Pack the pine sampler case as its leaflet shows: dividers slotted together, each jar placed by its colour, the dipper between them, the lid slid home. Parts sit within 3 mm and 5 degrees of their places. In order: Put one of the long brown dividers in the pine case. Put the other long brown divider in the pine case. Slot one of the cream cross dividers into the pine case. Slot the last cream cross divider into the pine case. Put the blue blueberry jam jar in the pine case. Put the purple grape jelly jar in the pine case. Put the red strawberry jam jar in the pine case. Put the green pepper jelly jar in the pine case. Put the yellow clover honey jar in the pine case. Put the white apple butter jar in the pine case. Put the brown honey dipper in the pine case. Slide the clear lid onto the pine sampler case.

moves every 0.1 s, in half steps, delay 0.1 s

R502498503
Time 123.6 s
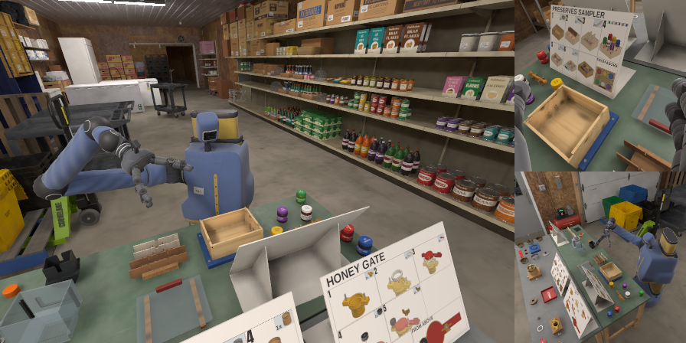C526 R424593423582543461449521417152t500408677i515590678m485590678e272623478

R502496503
R503490500e497500502
R503484500e497492502
R504478502e496484501
R502472503e494478502
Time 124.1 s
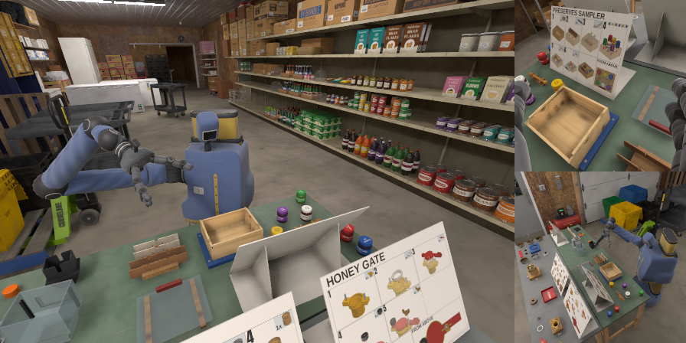C526 R424591423582543461449522417152t500408677i515590678m485590678e272621478

R502466503e495474504
R502462503e497470502
R503454500e498464501
R503446500e498458501
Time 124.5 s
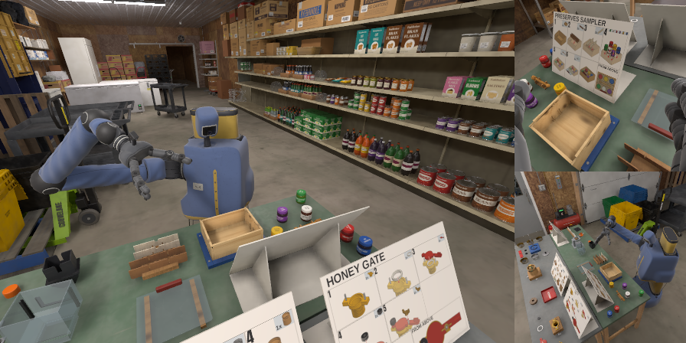C526 R424585423582543461449522417152t500408677i515590678m485590678e272615478

R502450503e497460502
R502448503e497458502
R502454503e497462502
R503458500e497466502
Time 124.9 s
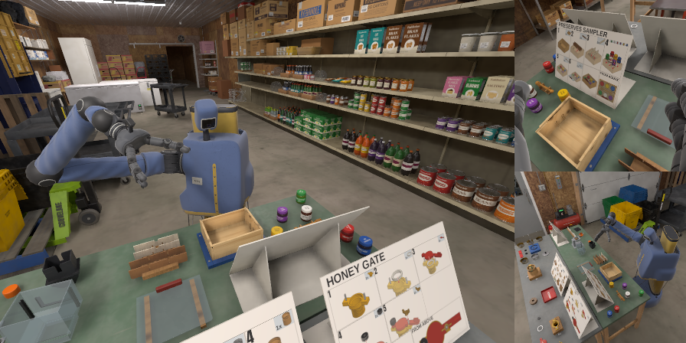C526 R424574423582543461449522417152t500408677i515590678m485590678e273604478

R503462500e495470504
R502462503e496472501
R502458503e496468501
R504454502e495462504
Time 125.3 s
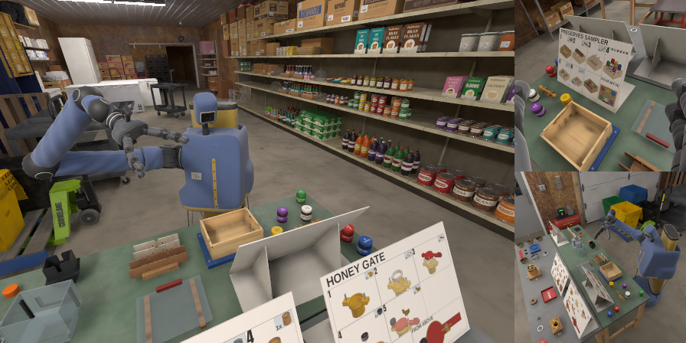C526 R424565423582543461449522417152t500408677i515590678m485590678e273596478

R504462502e495468504
R502462503e494470502
R501458502e494468502
R501452502e495462504
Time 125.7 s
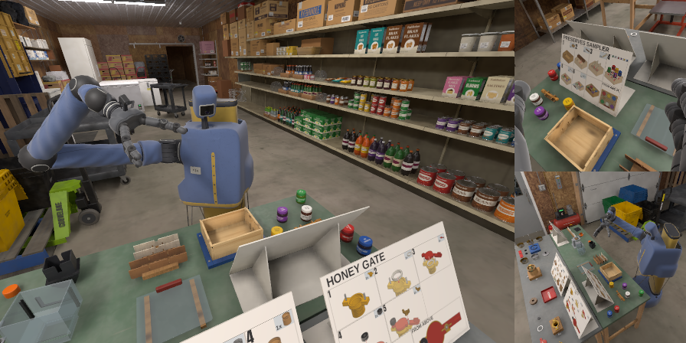C526 R424557423582543461449522417152t500408677i515590678m485590678e273587478

R504458502e495466504
R504462502e497470502
R504464502e496472501
R502458503e496468501
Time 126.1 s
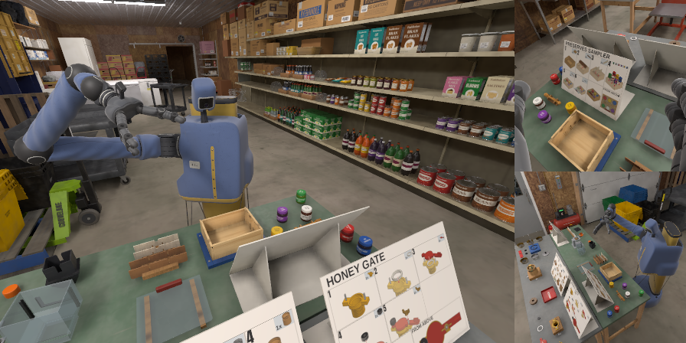C526 R424548423582543461449522417152t500408677i515590678m485590678e273578478

R502456503e494464502
R502454503e495462504
R504454502e495464504
R504460502e495468504
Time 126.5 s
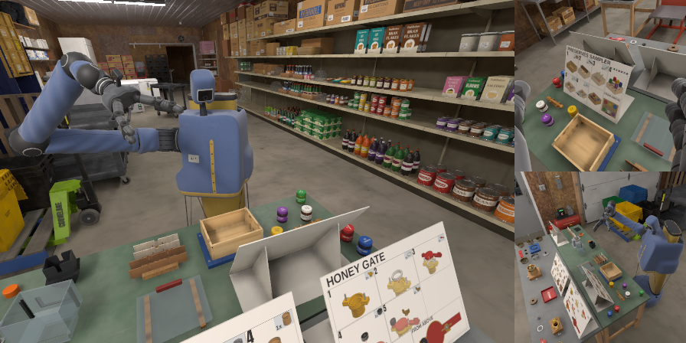C526 R423539423582543461449522417152t500408677i515590678m485590678e273570478

R503462500e494470502
R501456502e494466502
R502454503e494462502
R504452505e495460504
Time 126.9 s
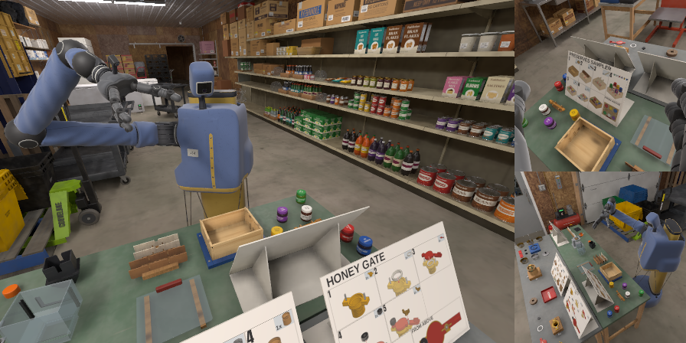C526 R423531423582543461449522417152t500408677i515590678m485590678e273561478

R504452502e497462502
R504458502e497466502
R504462502e494470502
R502456503e494466502
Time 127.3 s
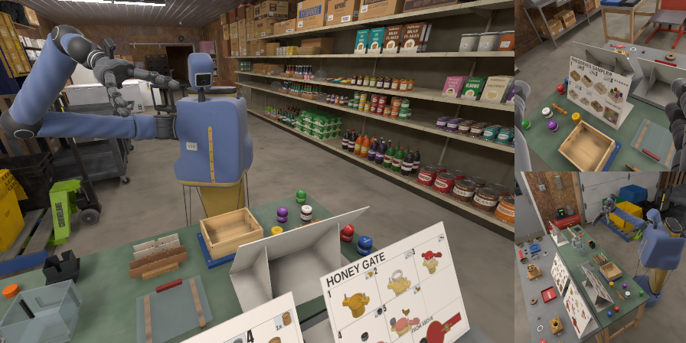C526 R424521423582543461449522417152t500408677i515590678m485590678e273552478

R502452503e495462504
R504456502e495464504
R504458502e495466504
R504458502e494468502
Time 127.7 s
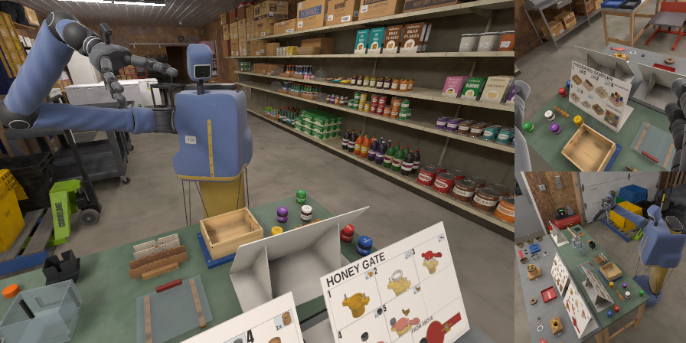C526 R424512423582543461449522417152t500408677i515590678m485590678e273543478

R502456503e494466502
R502454503e494462502
R502454503e495462504
R504456502e495466504
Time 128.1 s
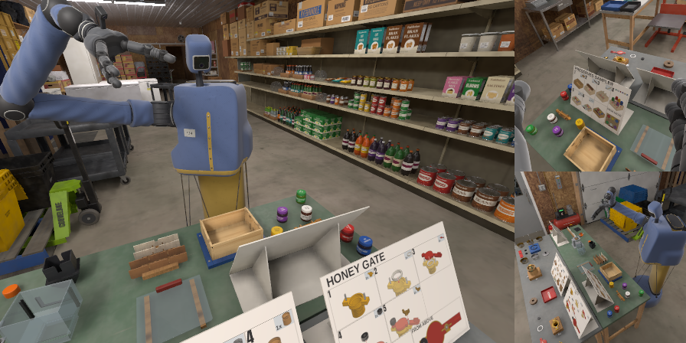C526 R423503423582543461449522417152t500408677i515590678m485590678e273533478

R504462502e495470504
R504468502e494476502
R502474503e492480503
R502482503e492488503
